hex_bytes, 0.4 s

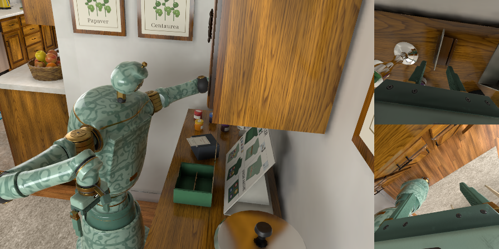R -266 729 721, 0 100 0, -47 0 -88, 110. L 369 755 1498, 0 100 1, -24 1 -97, 51. Base. Camera 859, 2 47 88, 100 -4 0

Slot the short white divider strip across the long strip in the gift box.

80080080080080080000080D81CA267F58187FFC76800800800
